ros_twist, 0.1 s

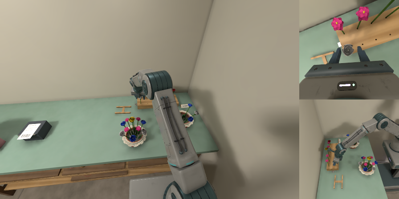R 733 148 110, 34 -9 -94, -25 -97 0, 52. Base. Camera 7 142 736, 74 -7 -67, -10 -100 0

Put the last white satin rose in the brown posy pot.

twist: {linear: {x: 0.000, y: 0.000, z: 0.000}, angular: {x: 0.00, y: 0.00, z: 0.00}}
gripper: {position: 0.039}
cmd_vel: {linear: {x: 0.000, y: 0.000}, angular: {z: 0.00}}
